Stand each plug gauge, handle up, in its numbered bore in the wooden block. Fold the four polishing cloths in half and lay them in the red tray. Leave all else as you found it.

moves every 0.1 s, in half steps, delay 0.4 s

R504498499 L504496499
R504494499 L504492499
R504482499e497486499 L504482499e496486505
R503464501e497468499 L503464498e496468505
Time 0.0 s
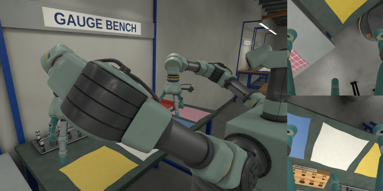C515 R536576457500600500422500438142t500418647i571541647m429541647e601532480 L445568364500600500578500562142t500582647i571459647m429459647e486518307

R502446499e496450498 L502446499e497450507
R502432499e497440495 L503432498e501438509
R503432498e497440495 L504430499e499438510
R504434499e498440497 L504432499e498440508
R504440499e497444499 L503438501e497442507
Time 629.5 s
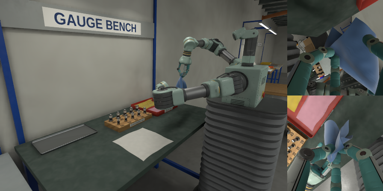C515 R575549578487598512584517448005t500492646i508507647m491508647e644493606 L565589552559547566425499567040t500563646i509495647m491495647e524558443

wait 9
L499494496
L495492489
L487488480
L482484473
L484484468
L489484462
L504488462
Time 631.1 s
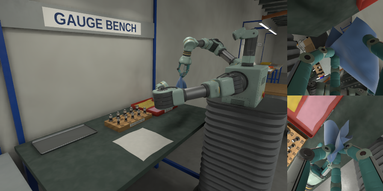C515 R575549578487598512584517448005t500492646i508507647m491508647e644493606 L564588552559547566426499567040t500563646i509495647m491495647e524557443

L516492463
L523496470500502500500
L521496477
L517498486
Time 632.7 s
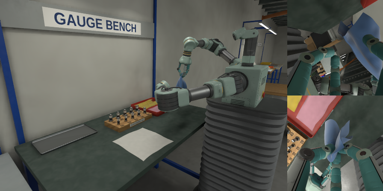C515 R575549578487598512584517448005t500492646i508507647m491508647e644493606 L564586541559547566426499567040t500563646i509495647m491495647e527555432

hold
hold
hold
hold
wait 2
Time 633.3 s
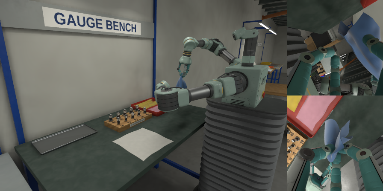C515 R575549578487598512584517448005t500492646i508507647m491508647e644493606 L564586541559547566426499567040t500563646i509495647m491495647e527555432

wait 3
L503498501499502498500
L502496503498506497500
L502496506497512495500
L502496511496518493500
L501496516493524490500
L500496519492528488500
L500496522491532487500
L500496522493534486500
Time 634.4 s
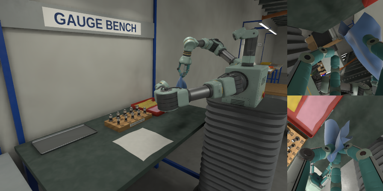C515 R575549578487598512584517448005t500492646i508507647m491508647e644493606 L564586541561546564428501569040t500563646i509495647m491495647e527556433

L501496523492536484500
L503496522492536484500
L503496519491532487500
L504496517492528488500
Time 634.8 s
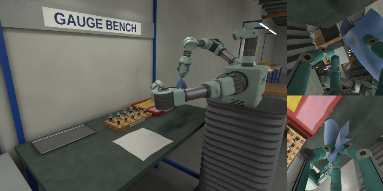C515 R575549578487598512584517448005t500492646i508507647m491508647e644493606 L564586543573545552438508578040t500564646i509495647m491495647e524558442

L505498516495522492500
L505500516496518493500
L508502516497514495500
L509504518495512496500
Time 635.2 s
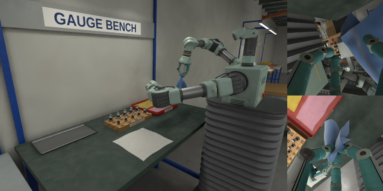C515 R575549578487598512584517448005t500492646i508507647m491508647e644493606 L564585546585539535456516588040t500564646i509495647m491495647e522559456

L512506518495512496500
L514506517496512498500
L514506517498512497500
L514506517498510497500
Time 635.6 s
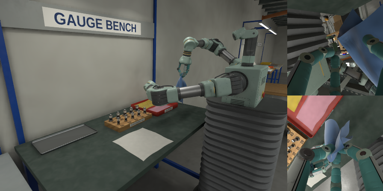C515 R575549578487598512584517448005t500492646i508507647m491508647e644493606 L564585548590537525466521592040t500564646i509495647m491495647e522560465

L514506517497510495500
L514506517496510498500
L513506516496510498500
L510504512497508499500
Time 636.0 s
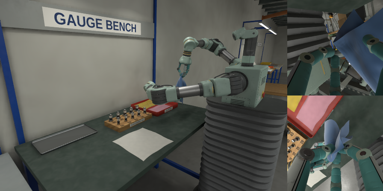C515 R575549578487598512584517448005t500492646i508507647m491508647e644493606 L566587551592535517474524594040t500564646i509495647m491495647e523561472

hold
L507498503
hold
hold
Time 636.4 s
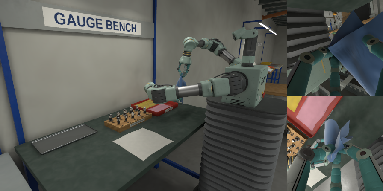C515 R575549578487598512584517448005t500492646i508507647m491508647e644493606 L567588554594533512479526594040t500564646i509495647m491495647e524561478

hold
Lt500476500
Lt500478501
Lt500480500
Lt500484500
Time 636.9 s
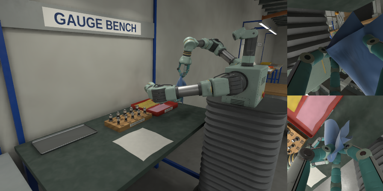C515 R575549578487598512584517448005t500492646i508507647m491508647e644493606 L568589555594533509482527595040t500564646i509495647m491495647e524561480

Lt500485499
hold
hold
Lt500498500
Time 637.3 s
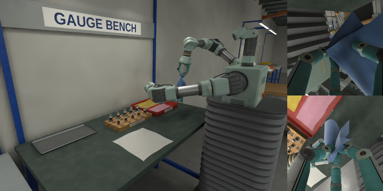C515 R575549578487598512584517448005t500492646i508507647m491508647e644493606 L568589555594533509482527595027t500544647i509495647m491495647e524561480

hold
hold
hold
hold
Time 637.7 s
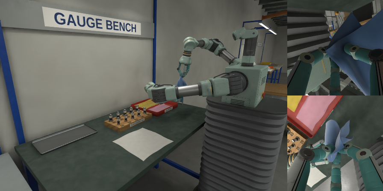C515 R575549578487598512584517448005t500492646i508507647m491508647e644493606 L568589555594533509482527595016t500528646i509495647m491495647e524561480

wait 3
Lt500491502
Lt500491501
Lt500489500
Lt500485496
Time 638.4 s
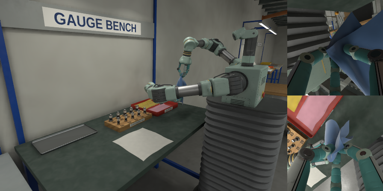C515 R575549578487598512584517448005t500492646i508507647m491508647e644493606 L568589555594533509482527595015t500527647i509495647m491495647e524561480

Lt500485496
hold
hold
hold
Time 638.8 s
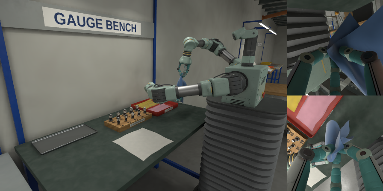C515 R575549578487598512584517448005t500492646i508507647m491508647e644493606 L568589555594533509482527595008t500516647i509495647m491495647e524561480

hold
hold
hold
hold
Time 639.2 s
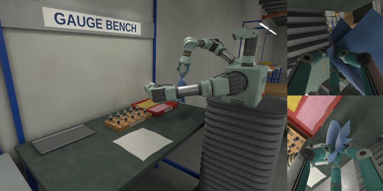C515 R575549578487598512584517448005t500492646i508507647m491508647e644493606 L568589555594533509482527595005t500509647i509493647m492493647e524561480

hold
hold
hold
hold
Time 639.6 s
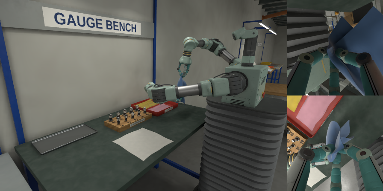C515 R575549578487598512584517448005t500492646i508507647m491508647e644493606 L568589555594533509482527595005t500509647i509493647m492493647e524561480

hold
hold
hold
hold
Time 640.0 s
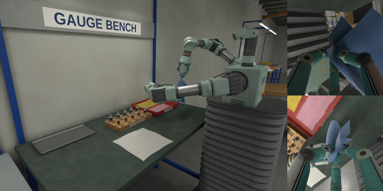C515 R575549578487598512584517448005t500492646i508507647m491508647e644493606 L568589555594533509482527595005t500509647i509493647m492493647e524561480

hold
hold
hold
hold
R504500502 L502498499
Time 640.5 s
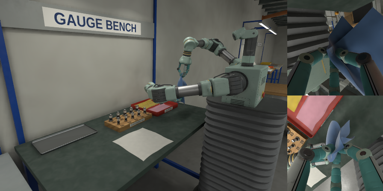C515 R575549578487598512584517448005t500492646i508507647m491508647e644493606 L568589555594533509482527595005t500509647i509493647m492493647e524561480

R507502503 L501498497498498504500
R508504504 L499498498498498508500
R508508504498502501500 L498498497496496512500
R509510506 L498498497497496514500
R511514509497504499500 L497498495495494518500
R512516511 L495498496494492520500
R512520511499504498500 L494498494494492523500
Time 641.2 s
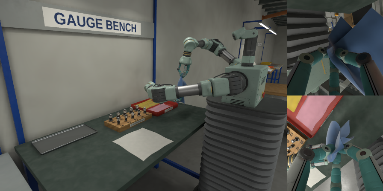C515 R576550578487598512584517448005t500492646i508507647m491508647e644493607 L568589555593535510480527594005t500509647i509493647m492493647e524561480

R513522513499504498500 L492498496493490526500
R513524513 L492498496493490529500
R514526515497504499500 L491496497492490532500
R514530515497504499500 L491496497492488532500
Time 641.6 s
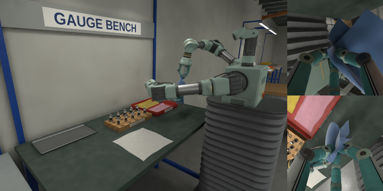C515 R577553580488599511583516446005t500492646i508507647m491508647e645495609 L566589554589544512475527593005t500509647i509493647m492493647e523558478

R515532516497506499500 L491496497491488534500
R515536516 L491496497491486534500
R515536516499506498500 L491496497491486537500e500448500
R515536516499504498500 L490494499491486537500
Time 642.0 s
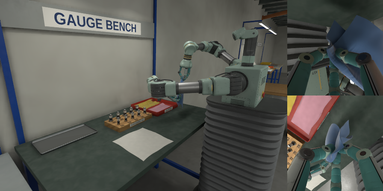C515 R578557582489599511582515444005t500492646i508507647m491508647e646497611 L564590554580558514465526590005t500509647i509493647m492493647e522553475

R516538513499506498500 L490494499489486538500
R516540513497506499500 L492494498489486538500
R515540512497506499500 L493494500489486538500
R515540512497504499500 L493492500489486538500
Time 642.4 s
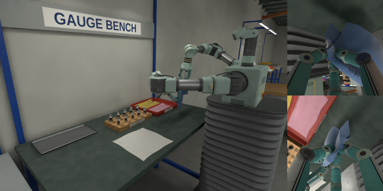C515 R580563585490599510580514442005t500492646i508507647m491508647e647501614 L562590553566573516454523586005t500509647i509493647m492493647e522546473

R513540513497504499500 L494492502489486538500
R512538511499506498500 L495492503491488537500
R512538511499506498500 L495494503491488537500
R510536508499504498500 L495494503491488534500
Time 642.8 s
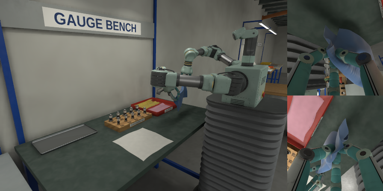C515 R583570587491599509578513439005t500492646i508507647m491508647e648505617 L559590553548586516443517581005t500509647i509493647m492493647e522538474

R510536508497504499500 L495494503490488533500
R509534506497504499500 L496492505492488532500
R509532506497504499500 L498492504493490529500
R508530504499504498500 L498494504494490528500
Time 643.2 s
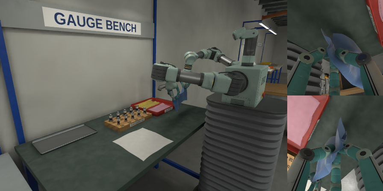C515 R584576589492599508577512437005t500492646i508507647m491508647e649509620 L557589554529595514435508575005t500509647i509493647m492493647e523530477

R507526503 L499494503493492526500
R506522501499504498500 L499494503495492522500
R506520501 L499494503495494518500
R506516501 L499496503495494515500
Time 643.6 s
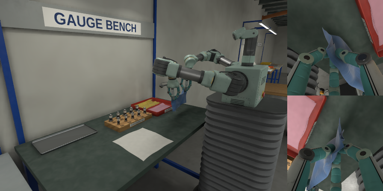C515 R585582590493599507576510435005t500492646i508507647m491508647e649513622 L556589555511599511430500571005t500509647i509493647m492493647e525524482

R503512501 L501496502496496512500
R503508501 L501496502497496509500
hold
hold
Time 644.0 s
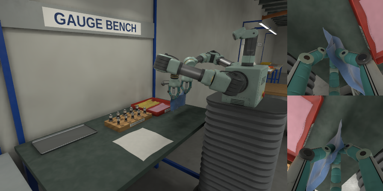C515 R586586590494600506574509434005t500492646i508507647m491508647e649516623 L555588555499600508427494568005t500509647i509493647m492493647e528519486

hold
hold
hold
hold
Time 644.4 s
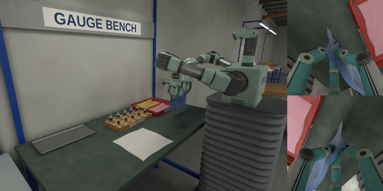C515 R586588591494600506574509434005t500492646i508507647m491508647e649517623 L555588556494600506426491567005t500509647i509493647m492493647e529517489

R501498497 L501498497
R499498496
hold
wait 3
R498502504501502502500 L497502502501500502500
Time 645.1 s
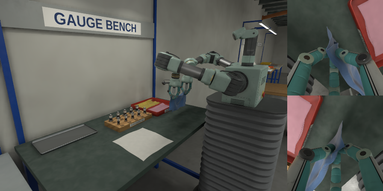C515 R586588591494600506574509434005t500492646i508507647m491508647e649517623 L555588556494600506426491567005t500509647i509493647m492493647e529517489

R494508509 L491506508502500503500
R484518520502502503500 L481516515503500505500
R477526527503500505500 L472524523503500505500
R472530533506500506500 L465530528504500507500
R468530535506500506500 L462532530506500506500
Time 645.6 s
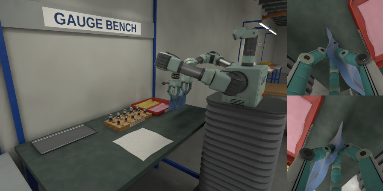C515 R586588591493600507574509433005t500492646i508507647m491508647e649517623 L554588556493600507426491567005t500509647i509493647m492493647e529517489

R467528534507500507500 L462528530506500506500
R467524534 L464524529506500506500
R467520534505500508500 L465520530506500506500
R469518533504500507500 L465516530507500507500
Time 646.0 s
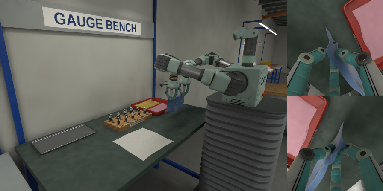C515 R582592595491599509573512433005t500492646i508507647m491508647e648520624 L549592560491599508426488566005t500509647i509493647m492493647e529519491

R468514531506500506500 L465514530
R468510531506500506500 L465510530504500507500
R465508530506500506500 L465508530504500507500
R466506532504500507500 L467506529504500507500
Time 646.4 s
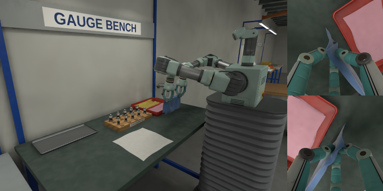C515 R576596600488599511573516434005t500492646i508507647m491508647e646523623 L544596564488599511427484566005t500509647i509493647m492493647e529523492

R465504530504500507500 L468504531507500507500
R468502531507500507500 L468502531507500507500
R467500529507500507500 L468500531507500507500
R468500528507500507500 L468500528507500507500
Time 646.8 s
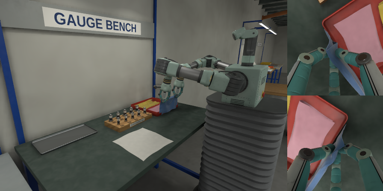C515 R570599606485598514573521434005t500492646i508507647m491508647e644526623 L537599570485598514427479566005t500509647i509493647m492493647e529525495

R468500528507500507500 L468498528507500507500
R469498530507500507500 L468498528507500507500
R469498530508500509500 L469498530507500507500
R469498530508500509500 L469498530508500509500
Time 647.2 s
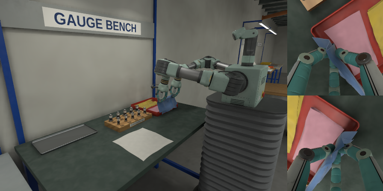C515 R564600612482597517572525435005t500492646i508507647m491508647e641527622 L531600575481597517428475565005t500509647i509493647m492493647e529526497

R468498528507500507500 L468498528508500509500
R468498528507500507500 L468496528507500507500
R470498527505500508500 L470498527507500507500
R472498526505500508500 L470498527506500506500
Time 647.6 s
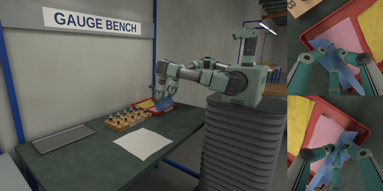C515 R559600617478595521571531436005t500492646i508507647m491508647e639529621 L526600580478595521429470564005t500509647i509493647m492493647e530528499

R472500526504500507500 L472500526505500508500
R472500526506500506500 L472498526505500508500
R472500526507500507500 L472500526505500508500
R473500525507500507500 L473500525506500506500
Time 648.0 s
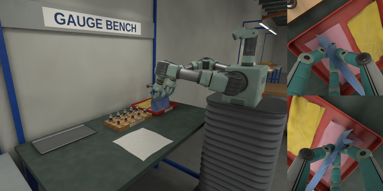C515 R553600622474593524569536437005t500492646i508507647m491508647e637530620 L520600585474593524431464563005t500509647i509493647m492493647e531529501

R473500525507500507500 L473502525506500506500
R475502524506500506500 L474502522506500506500
R477502523506500506500 L474504522506500506500
R477504523504500507500 L475504521506500506500
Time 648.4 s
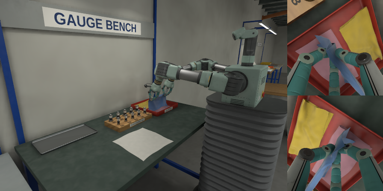C515 R548601626471592527568540438005t500492646i508507647m491508647e635532619 L515600590470592527432460561005t500509647i509493647m492493647e532531504

R477504523504500507500 L477504523507500507500
R477506520504500507500 L477506520
R477508520506500506500 L477508520504500507500
R479510519506500506500 L479510519504500507500
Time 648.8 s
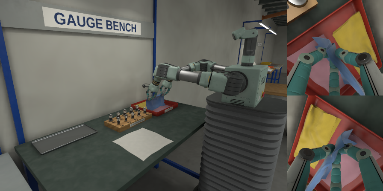C515 R544601630468590530567544440005t500492646i508507647m491508647e632534618 L511601594468590530433456560005t500509647i509493647m492493647e533533506

R480510518506500506500 L480510518506500506500
R482512517506500506500 L482512517506500506500
R484514515506500506500 L484514515506500506500
R485514514504500507500 L485514514504500507500
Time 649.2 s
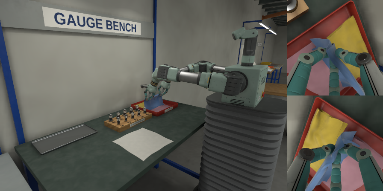C515 R539603634465588532565547441005t500492646i508507647m491508647e630537616 L506603598465588532435453559005t500509647i509493647m492493647e534536509

R485516514504500507500 L485516514504500507500
R487518513504500507500 L487516513504500507500
R487520513 L486520512505500504500
R488518510505500504500 L488518510505500504500
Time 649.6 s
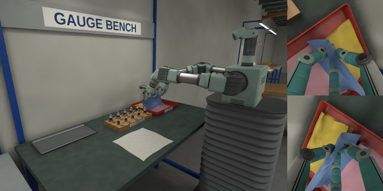C515 R536605637463586534564551442005t500492646i508507647m491508647e628540615 L504605600463586534436449558005t500509647i509493647m492493647e535539511

R489518509 L488518510
R489520509505500504500 L489520509503500505500
R491520508 L489520509
R492520510503500505500 L491518508503500505500
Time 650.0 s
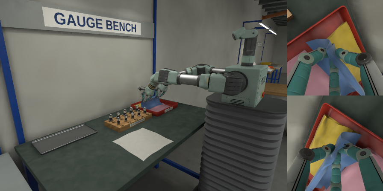C515 R533608640460584536562554443005t500492646i508507647m491508647e627543614 L500608603460584537438446556005t500509647i509493647m492493647e536542513

R493518507 L493518507
R494514506502500503500 L494516506
R497508502
hold
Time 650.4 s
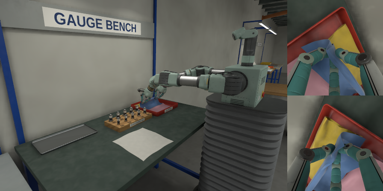C515 R531612642459583538561556444005t500492646i508507647m491508647e625547612 L498612605458583538439444556005t500509647i509493647m492493647e537546515

hold
hold
hold
hold
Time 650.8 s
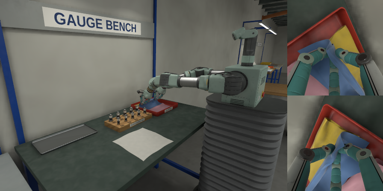C515 R529615643457582539561557445005t500492646i508507647m491508647e623550611 L497615607457582539439443555005t500509647i509493647m492493647e538549517

hold
R505496497 L504496495
hold
L504496495
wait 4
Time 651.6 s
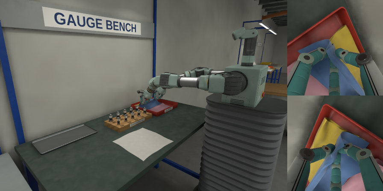C515 R530615643457582539561558445005t500492646i508507647m491508647e624550611 L497615607457582539440443555005t500509647i509493647m492493647e538549517

R507490496499500498500 L506490494
R509482492 L509482492499500498500
R515468486498500497500 L515470486498500497500
R518460483497500495500 L518460481496500493500
R520452480494500494500 L521452477496500493500
R523450477493500493500 L523450477493500493500
R527448475492500491500 L525446476493500493500
